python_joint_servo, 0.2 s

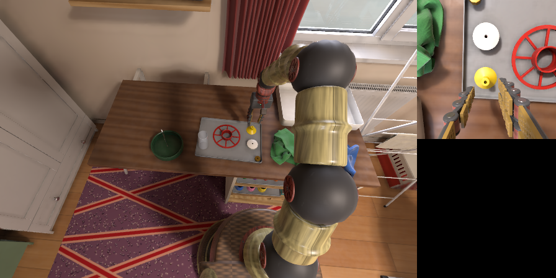R joints 4 29 26 85 0 41 -3, 646 -38 105, -1 0 -100, 0 100 0, 41. Torso joints 246. Camera 48 192 926, 50 1 -86, 2 -100 0
arm.servo_j([0.063, 0.502, 0.454, 1.478, 0.000, 0.714, -0.061])
arm.gripper.move(0.041)
torso.move(0.246)

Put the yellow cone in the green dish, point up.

arm.servo_j([0.063, 0.522, 0.471, 1.476, -0.002, 0.670, -0.061])
arm.gripper.move(0.040)
